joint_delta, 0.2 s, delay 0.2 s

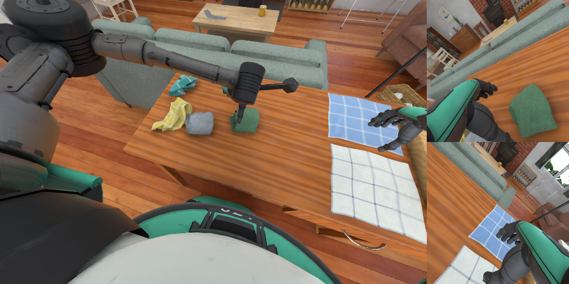R joints -18 70 23 120 58 -61 23, 453 -391 897, 0 0 -100, 100 2 0, 73, tips 15 3 124, 21 91 125, 4 91 125, -12 92 122, -28 92 108. L joints 97 29 -104 115 45 -89 109, 475 37 891, 5 1 -100, -96 -29 -5, 96, tips 15 11 123, 21 -105 124, 4 -105 126, -13 -103 122, -27 -100 104. Torso joints 244. Base. Head 15 55. Camera 121 19 1277, 45 15 -88, 26 -97 -3

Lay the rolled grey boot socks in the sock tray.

R599590359521490533605523t500485499i500514499m500514500r500514500l500511495 L518612459604455512508500t500501500i500500500m500499500r500497500l499497498 T499 B500500500
